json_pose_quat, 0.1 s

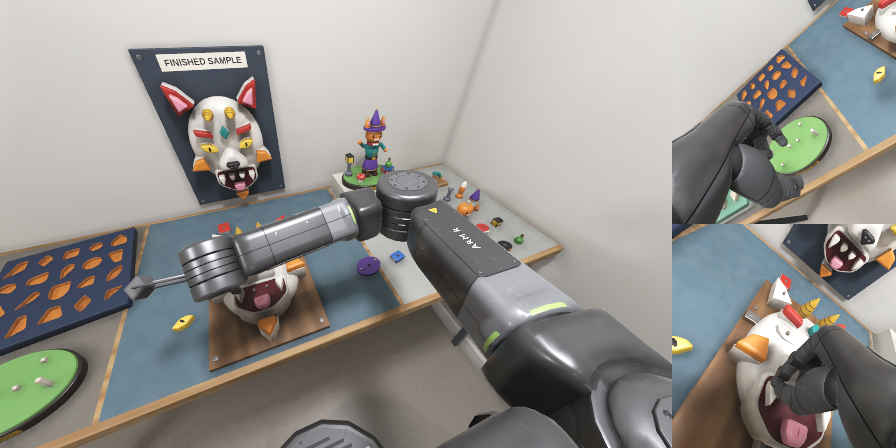R 428 68 95, 1 2 -100, 100 -2 1, 0, tips 12 42 123, 20 47 124, 6 43 69, -10 41 61, -21 40 55. L 270 419 225, 0 0 -100, -100 0 0, 24, tips 15 -20 124, 15 -74 125, 6 -44 74, -10 -40 66, -21 -39 59. Base. Camera 83 -27 549, 69 -27 -67, -35 -94 1
{"right": {"position": [0.428, 0.068, 0.095], "rotation": [0.004, -0.715, -0.699, -0.008], "gripper": 0.000, "thumb": [0.012, 0.042, 0.123], "index": [0.020, 0.047, 0.124], "middle": [0.006, 0.043, 0.069], "ring": [-0.010, 0.041, 0.061], "little": [-0.021, 0.040, 0.055]}, "left": {"position": [0.270, 0.419, 0.225], "rotation": [0.000, -0.707, 0.707, -0.002], "gripper": 0.024, "thumb": [0.015, -0.020, 0.124], "index": [0.015, -0.074, 0.125], "middle": [0.006, -0.044, 0.074], "ring": [-0.010, -0.040, 0.066], "little": [-0.021, -0.039, 0.059]}, "base": [0.000, 0.000, 0.000]}

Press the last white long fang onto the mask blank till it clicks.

{"right": {"position": [0.431, 0.065, 0.076], "rotation": [-0.001, -0.718, -0.696, -0.001], "thumb": [0.019, 0.073, 0.106], "index": [0.024, 0.018, 0.106], "middle": [0.006, 0.043, 0.066], "ring": [-0.010, 0.041, 0.059], "little": [-0.021, 0.040, 0.053]}, "left": {"position": [0.272, 0.420, 0.225], "rotation": [0.000, -0.707, 0.707, -0.001], "thumb": [0.015, -0.019, 0.124], "index": [0.016, -0.074, 0.125], "middle": [0.006, -0.044, 0.075], "ring": [-0.010, -0.040, 0.065]}}
